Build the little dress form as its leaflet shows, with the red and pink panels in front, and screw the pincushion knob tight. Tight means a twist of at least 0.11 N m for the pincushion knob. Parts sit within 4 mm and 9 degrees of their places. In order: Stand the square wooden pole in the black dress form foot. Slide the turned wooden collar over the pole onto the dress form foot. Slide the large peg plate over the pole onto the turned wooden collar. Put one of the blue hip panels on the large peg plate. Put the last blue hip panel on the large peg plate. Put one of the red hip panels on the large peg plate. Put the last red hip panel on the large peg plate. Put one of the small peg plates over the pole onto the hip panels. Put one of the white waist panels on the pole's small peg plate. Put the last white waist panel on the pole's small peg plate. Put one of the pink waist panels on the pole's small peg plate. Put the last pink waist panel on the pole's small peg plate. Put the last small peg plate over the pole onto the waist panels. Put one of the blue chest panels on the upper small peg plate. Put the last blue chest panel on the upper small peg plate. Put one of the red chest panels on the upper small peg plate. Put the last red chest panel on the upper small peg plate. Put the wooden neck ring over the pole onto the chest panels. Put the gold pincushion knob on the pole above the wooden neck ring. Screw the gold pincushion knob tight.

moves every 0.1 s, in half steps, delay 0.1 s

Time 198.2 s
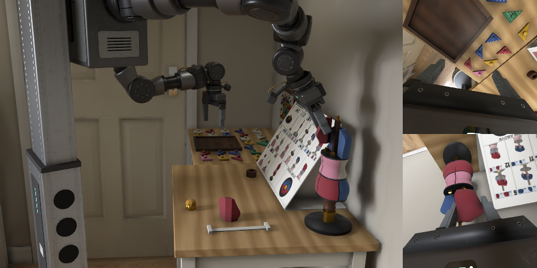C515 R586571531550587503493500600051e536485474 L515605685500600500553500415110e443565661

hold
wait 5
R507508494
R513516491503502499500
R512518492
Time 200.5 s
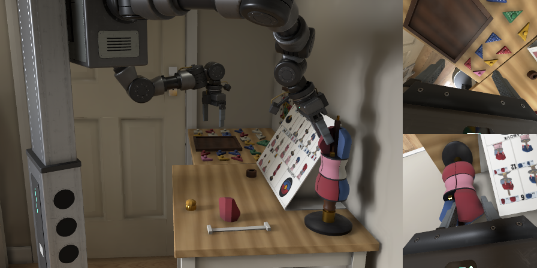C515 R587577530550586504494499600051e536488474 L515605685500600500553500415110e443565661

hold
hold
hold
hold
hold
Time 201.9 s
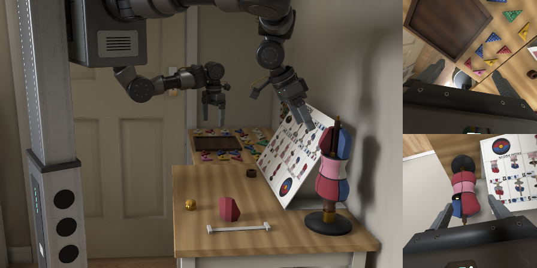C515 R571570530547588499489507599081e537484475 L515605685500600500553500415110e443565661

R407580515471486515500e574528633
R404578513470486517500e568532654 Le500502500
R403576511470486517500e555544673
R404576513472488518500e537552684
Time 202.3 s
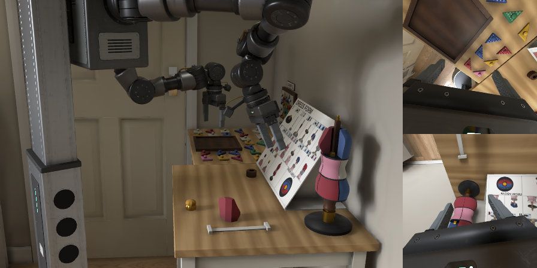C515 R552586533538591484478526594081e551489501 L515605685500600500553500415110e443566661

R402580512472488518500e520568683
R406574512472488518500e498580664
R414568511475488517500e480586630
R421562510477490516500e474570615
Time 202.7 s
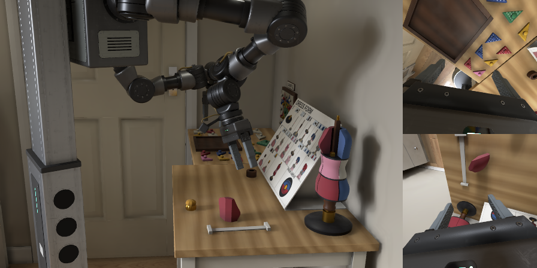C515 R533602535530590469467540585081e556503536 L515605685500600500553500415110e443565661

R438548507483492512500e474550589
R462528507490494508500
R479516503
R488510501498498504500
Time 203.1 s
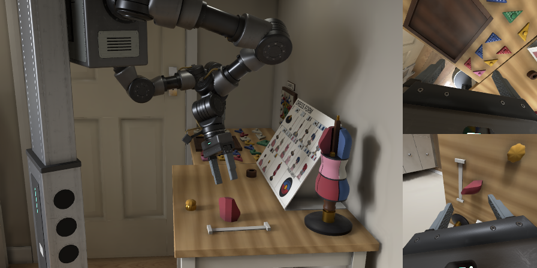C515 R520612537524588460458547578081e551514555 L515605685500600500553500415110e443565661

hold
hold
hold
hold
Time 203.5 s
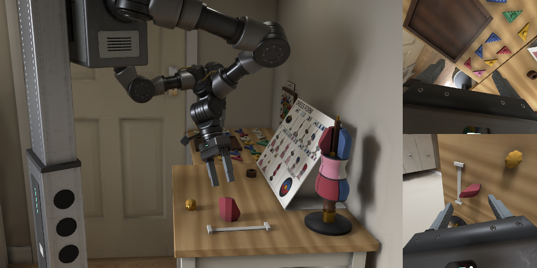C515 R519613537523588459456547577081e550516556 L515605685500600500553500415110e443565661

hold
hold
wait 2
R506514492
R510530483
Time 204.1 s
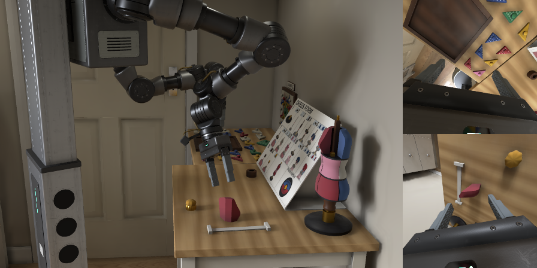C515 R519613537523588459456547577081e550516555 L515605685500600500553500415110e443565661

R513544475498502499500
R513548477
R510540483500500500500
R508526488e499516469
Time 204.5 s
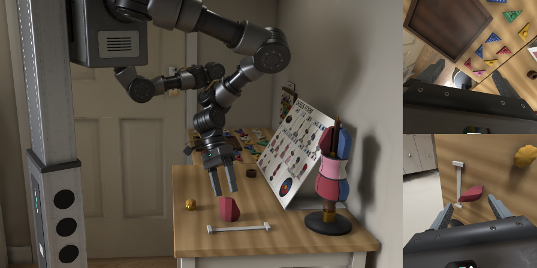C515 R522622533523588458457548577081e550521548 L515605685500600500553500415110e443565661

R503512493e499510478
hold
hold
hold
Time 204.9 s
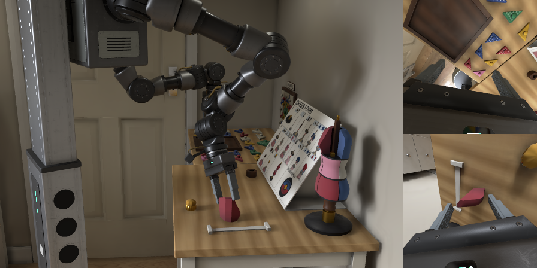C515 R522624531523588459457547577081e550523545 L515605685500600500553500415110e443565661

R499500502500500500478
hold
hold
hold
hold
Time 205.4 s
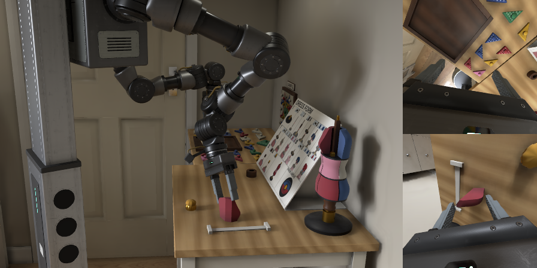C515 R522624532523588459457547577064e549523546 L515605685500600500553500415110e443565661

hold
hold
R500500500500500500496
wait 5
R500480500
R503458499503506499500
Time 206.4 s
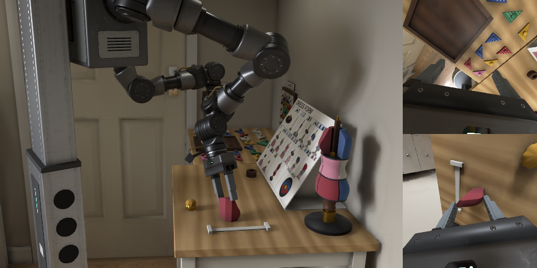C515 R522623532523588459457547577062e550522546 L515605685500600500553500415110e443565661

R514436493513528495500
R529424485523554488500
R540420481531572486500e523404348
R547424480535580485500e499408324
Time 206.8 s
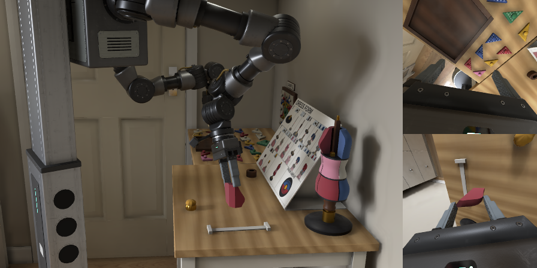C515 R527609530517592465487537592061e555506528 L515605685500600500553500415110e443565661

R549426479536584484500e478416316
R550426483536584484500e454436321
R550424483535586485500
R550422481533586491500
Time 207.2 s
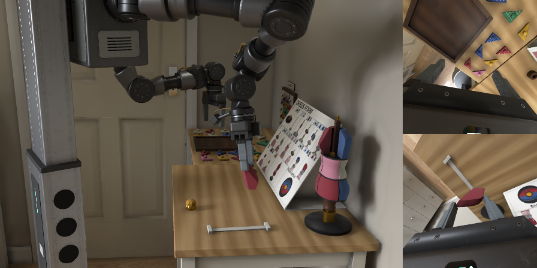C515 R537594526511598481546512588061e547492492 L515605685500600500553500415110e443565661

R551422479530588496500
R550422481529588500500
R549424480529590504500
R548424482527590508500
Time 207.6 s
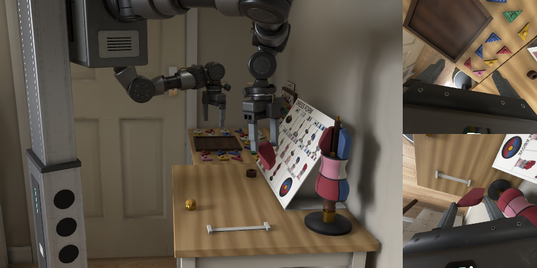C515 R546580522506600496585497552061e535486473 L515605685500600500553500415110e443565661

R550424481526590510500
R550424483525586512500
R552422482526588514500
R552422482525588518500
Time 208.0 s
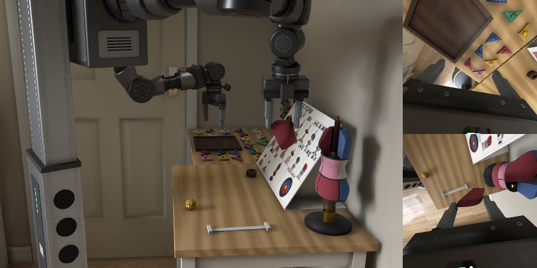C515 R556564518501599513600500492061e523486461 L515605685500600500553500415110e443565661

R554430483522588523500
R559444487520586529500
R567466493520584533500
R576488497518582537500e535480529
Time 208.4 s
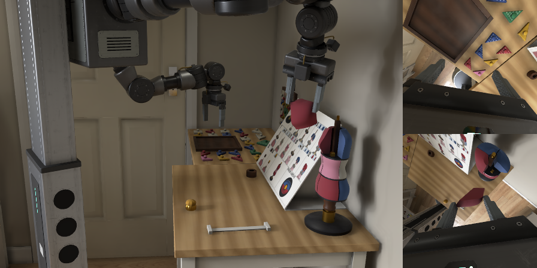C515 R569550515496595531570525433061e522484460 L515605685500600500553500415110e443565661

R580504497516578536500e540478538
R577512500514568533500e543480541
R557512500511550525500
R538508500506534516500
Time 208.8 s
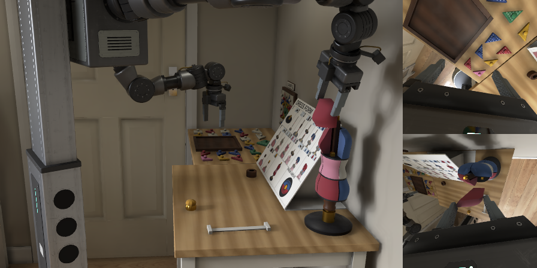C515 R583552515492590543527543414061e528481466 L515605685500600500553500415110e443565661

R518504499503520508500
R509502500503510503500
hold
hold
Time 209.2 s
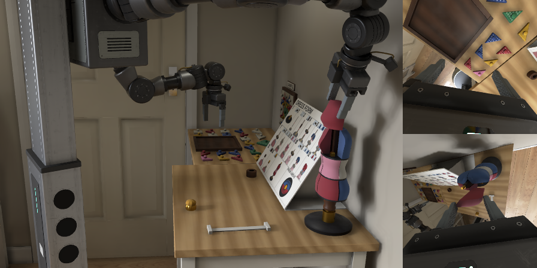C515 R587552514493588547513547413061e532481470 L515605685500600500553500415110e443565661

hold
hold
hold
R497498501
hold
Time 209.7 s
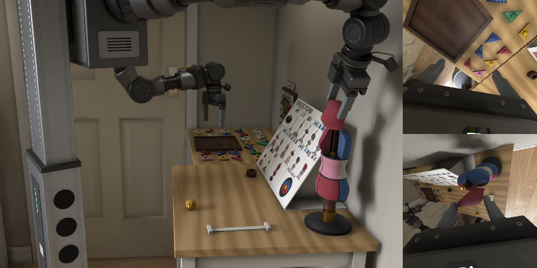C515 R587553515493588546513547413061e532481470 L515605685500600500553500415110e443565661

R499500502
hold
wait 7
R501516503
R503534503
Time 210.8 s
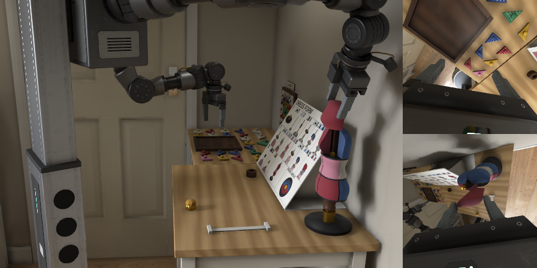C515 R587553515493588546513547413061e532481470 L515605685500600500553500415110e443565661

R506554505
R508562506
R506554505
R503540503
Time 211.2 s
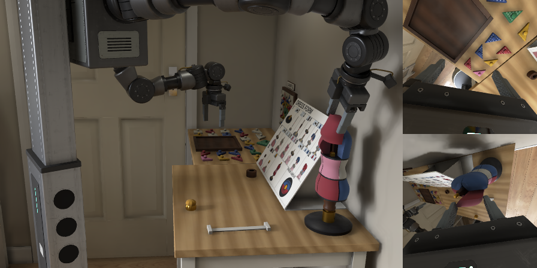C515 R588564516492588546513547413061e534483472 L515605685500600500553500415110e443565661

R501524503
R499514502
R500508500
R500508500
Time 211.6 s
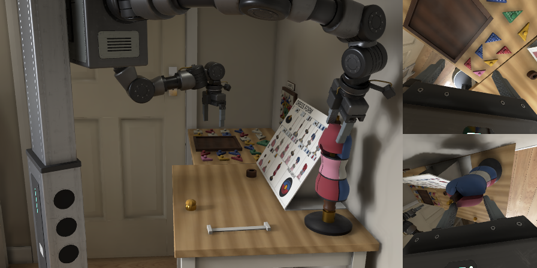C515 R588569516493588546513547413061e535485473 L515605685500600500553500415110e443565661

R500508500
R500508500
hold
R498504499
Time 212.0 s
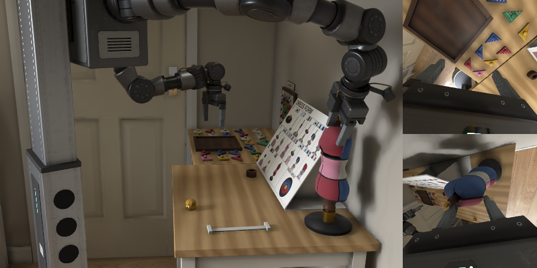C515 R588570516493588546513547413061e535486473 L515605685500600500553500415110e443565661

hold
hold
hold
R499500502500502500514
R499500502500502500510
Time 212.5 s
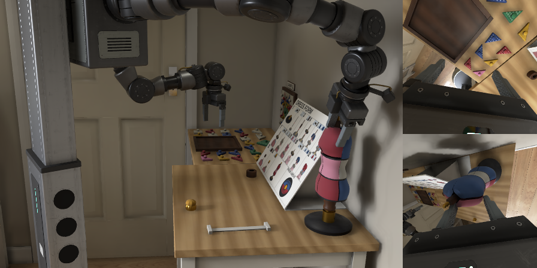C515 R588571516493588546513547413061e535486473 L515605685500600500553500415110e443565661

hold
R500498500
hold
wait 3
R502484492
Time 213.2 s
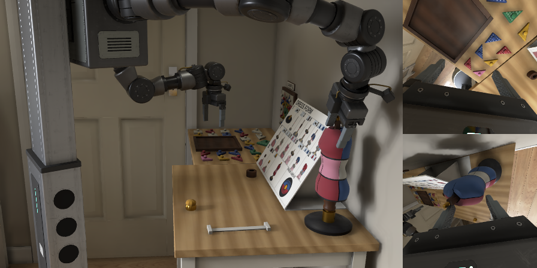C515 R588571516493588547513547413071e535486473 L515605685500600500553500415110e443565661

R499468484499498497500
R483462490500488496500
R458470505500476491500
R433498531500464487500
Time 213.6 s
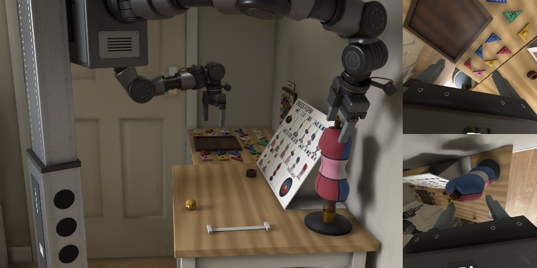C515 R587566514493588546516547413071e533485471 L515605685500600500553500415110e443565661

R418526555499456482500
R415544571500452480500
R423548577500450480500e498504499
R436554583502450481500e519502520
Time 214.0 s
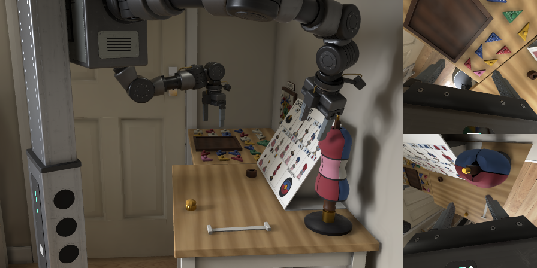C515 R571570526491590543549542423071e528486465 L515605685500600500553500415110e443565661

R451556592502450481500e540498542
R464560598502450481500e556506561
R477560604502450481500e565512578
R481560604503450484500e567518590
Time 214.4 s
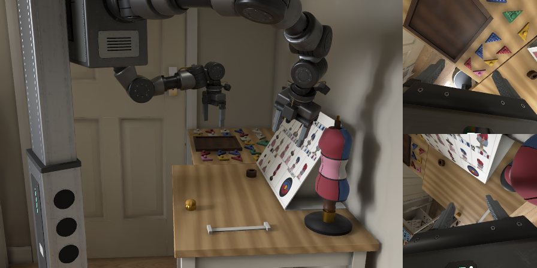C515 R562580541489591540575534443071e535486473 L515605685500600500553500415110e443565661

R484560603503450484500e564520600
R485560601503452484500
R484562603503452484500
R484562603503452484500
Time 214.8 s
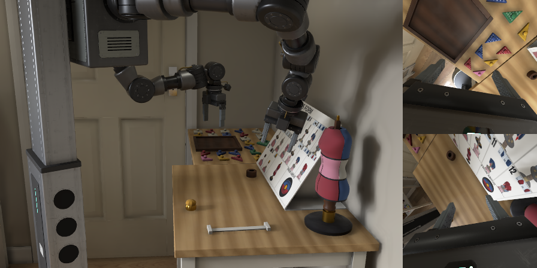C515 R559593562485592537593525473071e547490492 L515605685500600500553500415110e443565661

R486560603504452482500
R486560603503450484500
R484560603505450485500e519536623
R484558603505450485500e508544618
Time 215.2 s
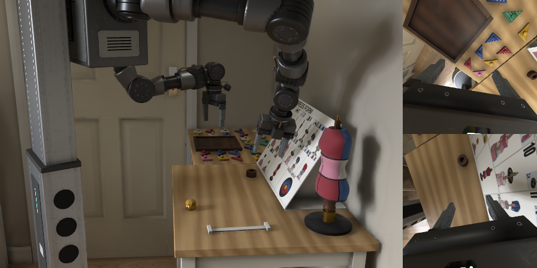C515 R556605583483593533599515507071e555499515 L515605685500600500553500415110e443565661

R486558599504452486500e496552610
R484554594503456488500
R486550584503460488500
R491536562502470490500
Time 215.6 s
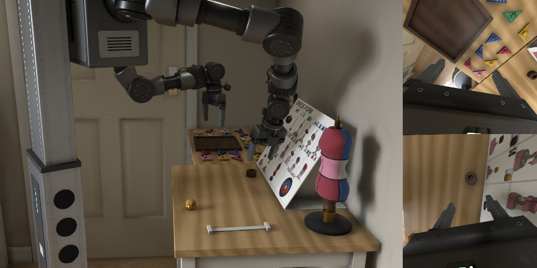C515 R553617603481593530591506540071e555508538 L515605685500600500553500415110e443565661

R494522541503480493500
R497512521502490496500
R498508510501494498500
hold
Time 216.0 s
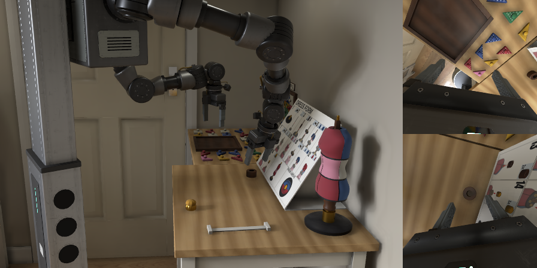C515 R552623613481594528583501555071e552513550 L515605685500600500553500415110e443565661

hold
hold
hold
hold
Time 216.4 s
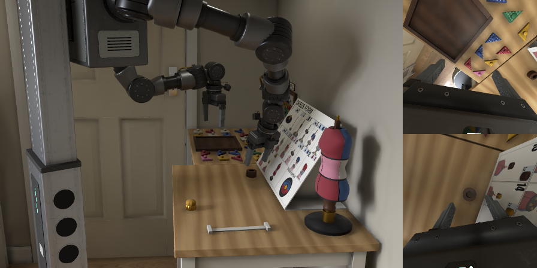C515 R552623613481594528583500556071e552513551 L515605685500600500553500415110e443565661

R501498498
hold
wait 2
R496518505500500500484
R491536511
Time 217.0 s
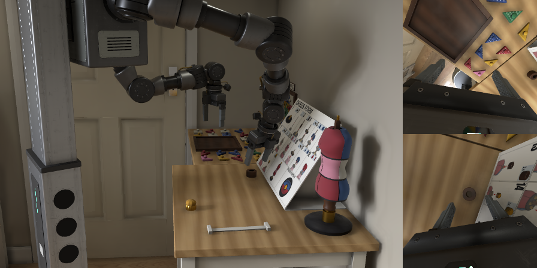C515 R552623613481594528583500556071e552513551 L515605685500600500553500415110e443565661

R487550514
R488552517
R490544513
R493530510
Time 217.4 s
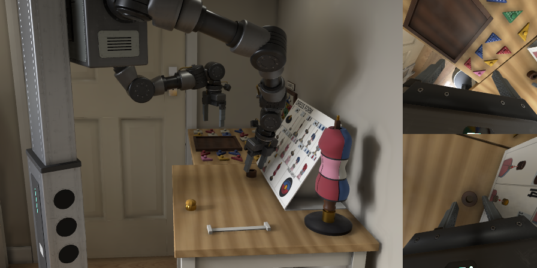C515 R549633616480594528583501556055e547522557 L515605685500600500553500415110e443565661

R498514504
hold
hold
R498500499500500500475
hold
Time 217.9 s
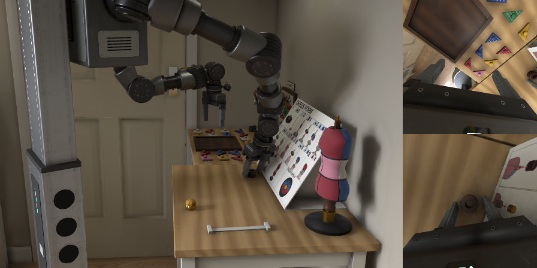C515 R549636617481594528583500556055e547524558 L515605685500600500553500415110e443565661

hold
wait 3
R500500500500500500493
R500500500500500500504
hold
